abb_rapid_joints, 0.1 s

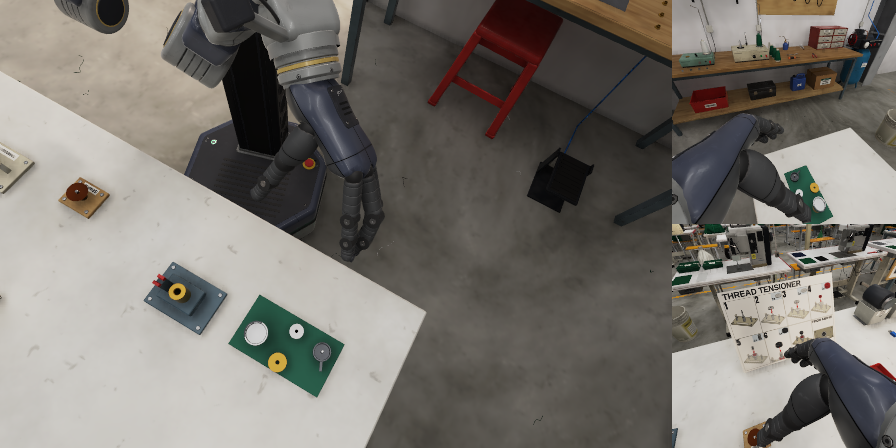R joints -4 7 21 143 1 -103 50, 395 -253 280, 44 40 -80, 59 -80 -7, 96, tips 15 -12 123, 21 106 124, 4 106 125, -13 107 122, -28 104 102. L joints -43 45 53 127 -43 -90 36, 487 283 343, 58 -19 -79, -36 -93 -4, 96, tips 15 12 123, 21 -106 124, 4 -106 125, -13 -107 122, -28 -104 102. Torso joints 657. Base. Camera 634 311 724, -36 1 -93, -20 98 9
T_ROB_R: MoveAbsJ [-4.3,7.4,21.4,142.7,1.1,-103.1,49.9], vmax, fine, tool0;
T_ROB_R: g_MoveTo 96.0;
T_ROB_R: Set_thumb [14.9,-12.0,123.1];
T_ROB_R: Set_index [21.1,105.6,124.2];
T_ROB_R: Set_middle [3.9,106.3,125.3];
T_ROB_R: Set_ring [-12.6,106.7,121.6];
T_ROB_R: Set_little [-28.2,104.3,102.2];
T_ROB_L: MoveAbsJ [-42.9,45.3,52.6,126.6,-43.0,-89.7,35.8], vmax, fine, tool0;
T_ROB_L: g_MoveTo 96.0;
T_ROB_L: Set_thumb [15.0,12.0,123.1];
T_ROB_L: Set_index [21.1,-105.6,124.2];
T_ROB_L: Set_middle [4.0,-106.2,125.3];
T_ROB_L: Set_ring [-12.6,-106.9,121.5];
T_ROB_L: Set_little [-28.1,-104.4,102.2];
Set_torso [656.6];
Set_base [0.0,0.0,0.0];

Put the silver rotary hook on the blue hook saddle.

T_ROB_R: MoveAbsJ [-4.1,7.3,21.6,142.9,1.3,-103.1,49.7], vmax, fine, tool0;
T_ROB_L: MoveAbsJ [-43.1,45.3,52.5,126.8,-43.1,-89.8,35.8], vmax, fine, tool0;
Set_base [11.9,28.0,-4.5];
